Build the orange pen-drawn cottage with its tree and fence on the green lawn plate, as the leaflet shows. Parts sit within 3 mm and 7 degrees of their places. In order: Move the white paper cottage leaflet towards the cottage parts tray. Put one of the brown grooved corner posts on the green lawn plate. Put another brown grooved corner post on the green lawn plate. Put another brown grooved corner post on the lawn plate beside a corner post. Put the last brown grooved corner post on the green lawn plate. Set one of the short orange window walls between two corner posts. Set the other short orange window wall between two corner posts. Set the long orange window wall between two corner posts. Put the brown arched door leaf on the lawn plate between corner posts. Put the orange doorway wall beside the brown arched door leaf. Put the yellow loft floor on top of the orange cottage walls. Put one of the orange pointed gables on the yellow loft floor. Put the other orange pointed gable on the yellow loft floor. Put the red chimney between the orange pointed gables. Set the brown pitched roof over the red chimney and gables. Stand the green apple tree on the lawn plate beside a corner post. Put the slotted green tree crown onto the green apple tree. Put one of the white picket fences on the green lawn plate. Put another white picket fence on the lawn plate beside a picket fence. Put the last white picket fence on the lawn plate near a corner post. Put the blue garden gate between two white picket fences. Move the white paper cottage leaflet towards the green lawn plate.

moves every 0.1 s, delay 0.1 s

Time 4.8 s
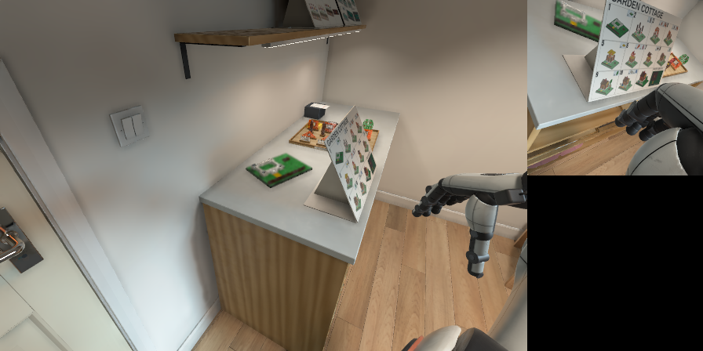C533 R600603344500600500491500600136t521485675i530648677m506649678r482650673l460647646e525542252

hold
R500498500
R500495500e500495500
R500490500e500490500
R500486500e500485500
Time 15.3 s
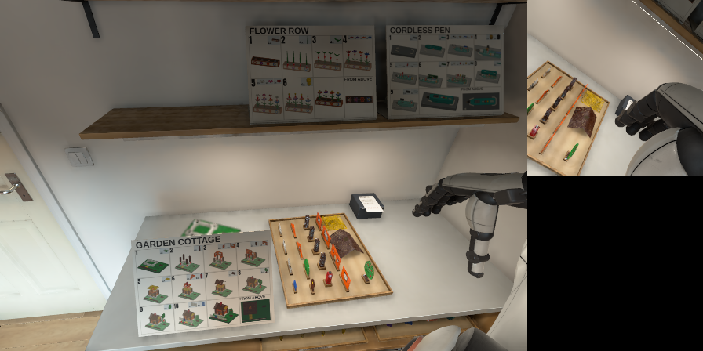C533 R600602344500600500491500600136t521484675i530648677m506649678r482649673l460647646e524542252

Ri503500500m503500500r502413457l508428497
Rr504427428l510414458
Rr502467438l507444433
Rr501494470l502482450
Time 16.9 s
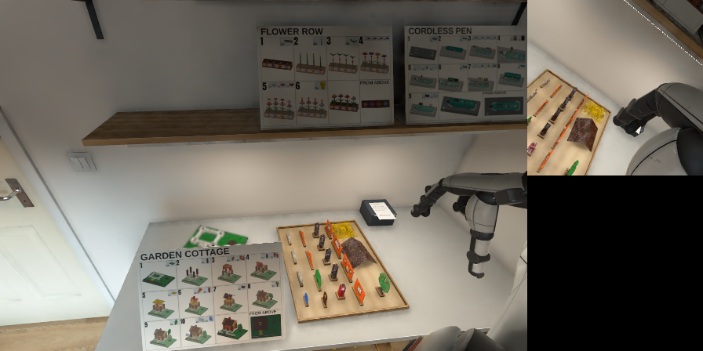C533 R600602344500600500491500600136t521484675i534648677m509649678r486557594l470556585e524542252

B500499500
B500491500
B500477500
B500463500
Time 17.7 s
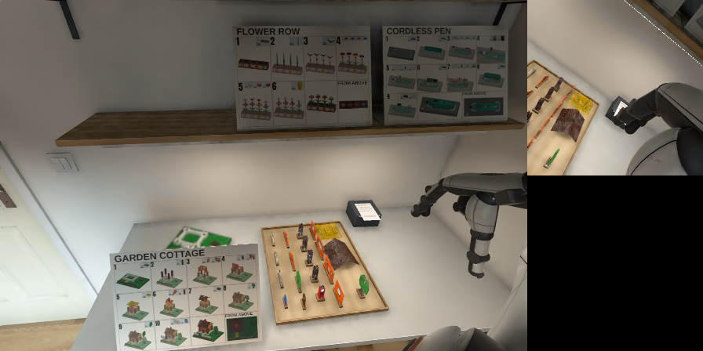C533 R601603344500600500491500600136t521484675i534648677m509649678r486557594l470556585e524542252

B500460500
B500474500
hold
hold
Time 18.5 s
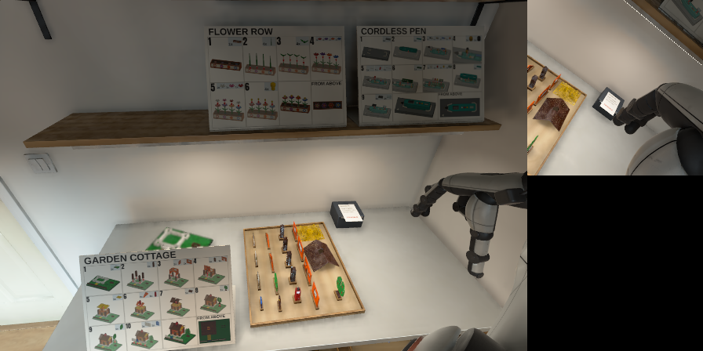C533 R601602344500600500491500600136t521484675i534648677m509649678r486557594l470556585e525542252

hold
B500498500
B500489500
B500474500
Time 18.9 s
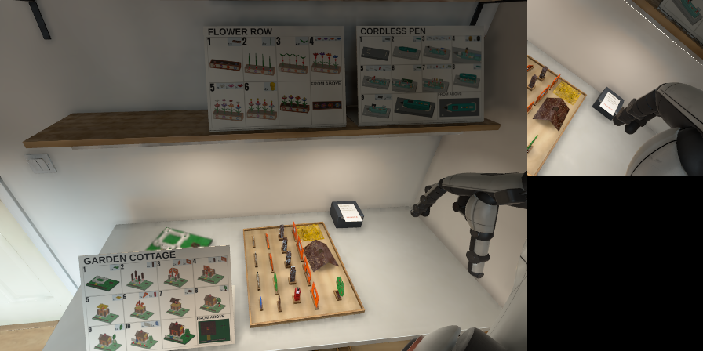C533 R601602344500600500491500600136t521484675i534648677m509649678r486557594l470556585e526542252

B500461500
B500455500
B501459500
B501473500
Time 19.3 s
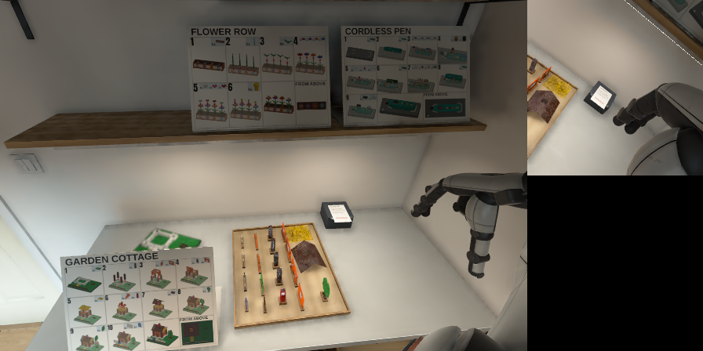C533 R600603344500600500491500600136t521484675i534648677m509649678r486557594l470556585e526542252

hold
hold
hold
hold
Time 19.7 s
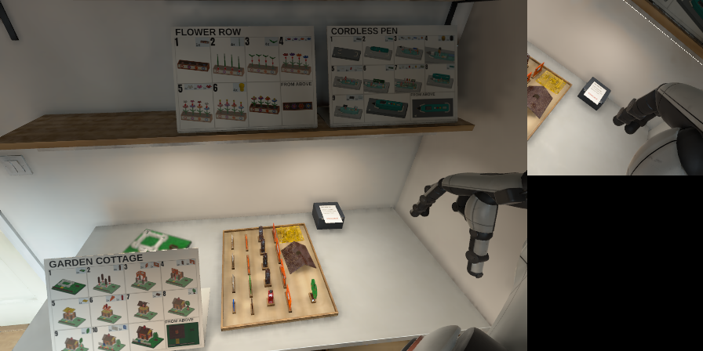C533 R600602344499600500491500600136t521484675i534648677m509649678r486557594l470556585e525542252

hold
hold
hold
R497499503t500504501i500493501m500496500
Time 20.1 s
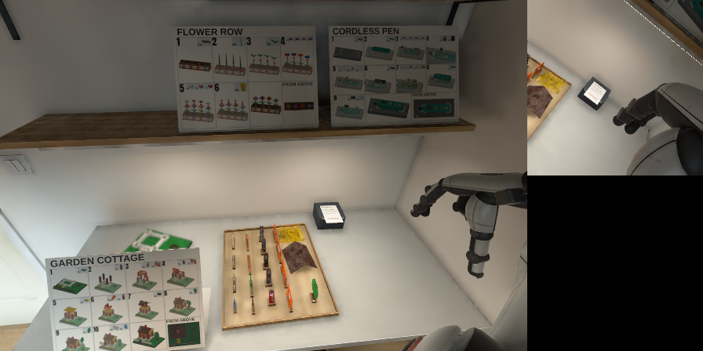C533 R601602344500600500491500600136t521484675i534648677m509649678r486557594l470556585e525542252

R493499507t500509501i500488501m500491500
R488499514499500500500t500511501i500486500m500488500
R482498520t500513500i500489500m500488500
R474497526499500500500t500512500i500488500m500488500
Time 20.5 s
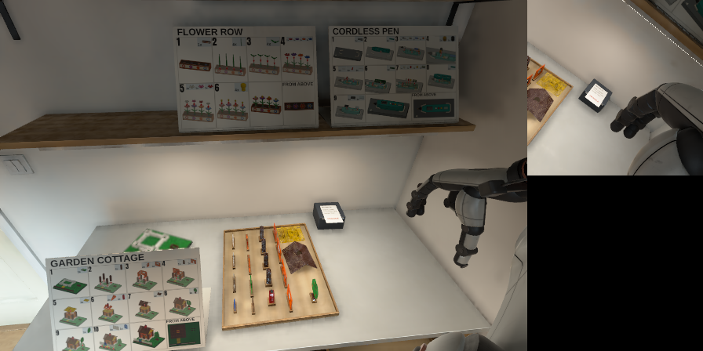C533 R596602349500600498491502600116t522497677i534632678m509636678r486557594l470556585e526542251

R466497530498500500500t500512500i500487500m500488500
R461499531498500500500t500513500i500488500m500488500
R457500531499500500500t500512500i500488500m500488500
R455500527499500500500t500511500i500488500m500488500
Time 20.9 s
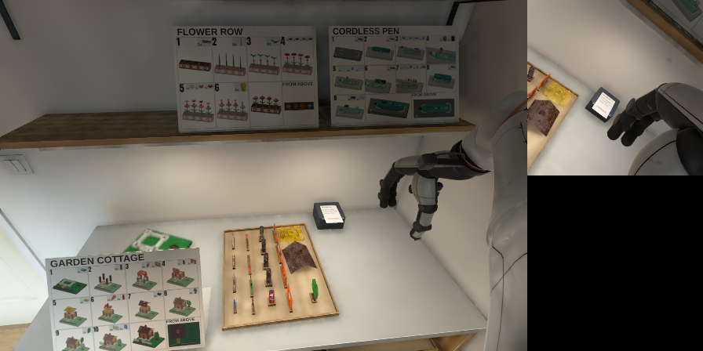C533 R582602361500600494491506599088t522511677i534618678m508623678r486557594l470556585e529542249

R452501524498500500500t500510500i500488500m500488500
R451502519498499500500t500510500i500488500m500488500
R450503515498499500500t500510500i500495500m501488500
R449504511498500501500t500509500i500495500m501490500
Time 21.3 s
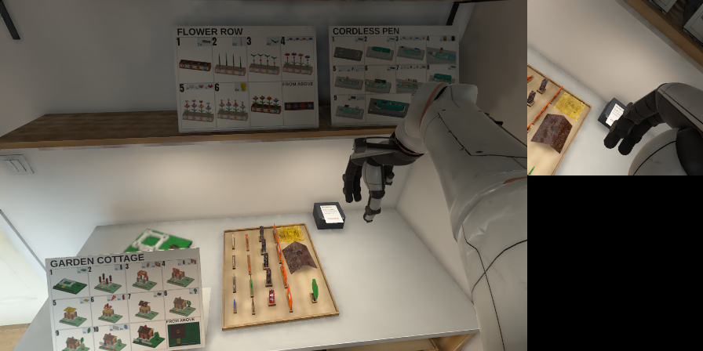C533 R558603371502599489491512599056t522526677i534602678m509605678r486557594l470556585e534541248

R447505508498500501500t500508500i500497500m500495500
R448506506497500501500t500503500m500497500
R447506506497500501500t500503500
R448506506497500501500t500504499i500497499m500497499r500500499l500500499
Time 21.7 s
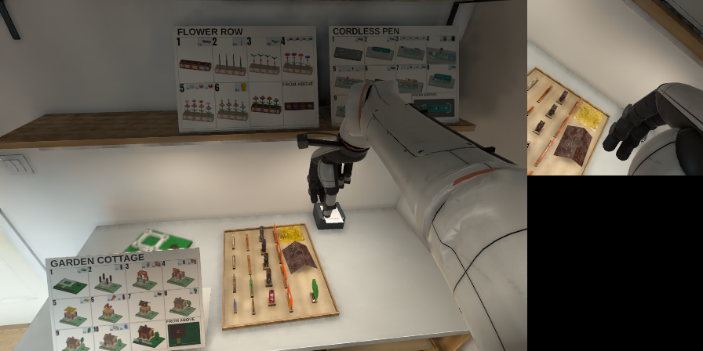C533 R535605374502599483492517598045t522532677i534599678m509599678r486557594l470556585e539541249

R449506505497499501500t500501500i500499500m499500500r500499500l501500500
R448506505496499501500t500501500m500501500
R448506505496500501500i500501500l500500501
R449506505496500501500i500501500
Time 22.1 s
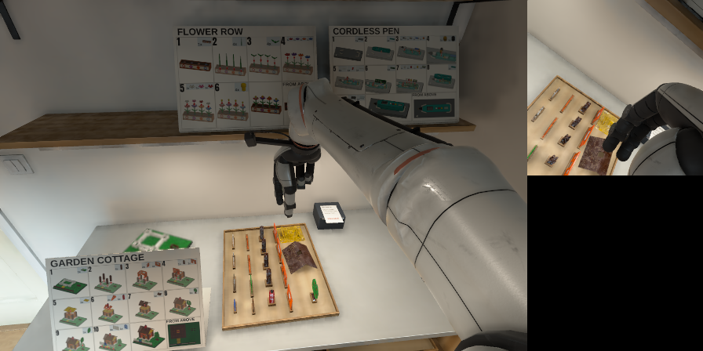C533 R515607376503598478491522597043t522534676i534598678m509599678r486557594l470556584e540540255

R448506506496500501500r500501500
R448506506496500501500
R448506505496500501500
R449506505496500501500
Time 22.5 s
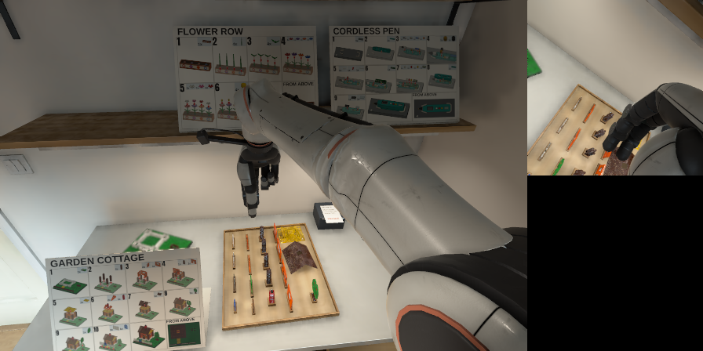C533 R490610378503596471492529595043t522535676i534599678m509599678r486557594l469556585e536541270

R448507505496500501500
R449507504496500501500
R449508503496500501500
R451509502497500501500
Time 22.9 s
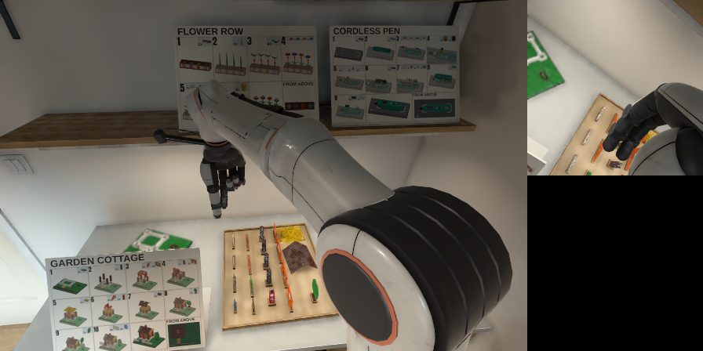C533 R469613380504594466492534594043t522535676i534599678m509599678r486557594l469556585e529543280

R450511500497500501500
R451512498497500501500
R452513497497500501500
R452514495497500501500
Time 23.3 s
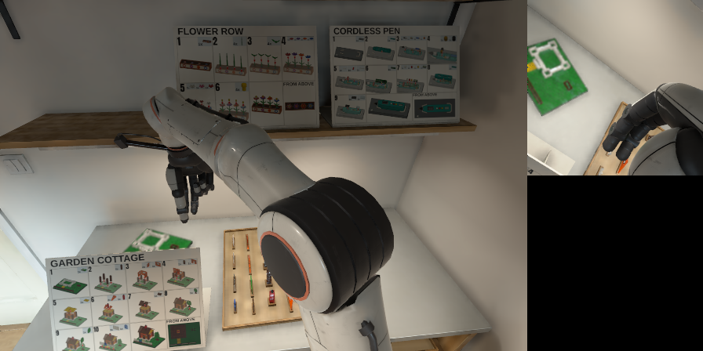C533 R444619379505592461492540592043t522535676i534599678m509599678r486557594l469556585e514550294

R452516494497500501500
R454517493497500501500
R454518491497500501500
R455518490497500501500
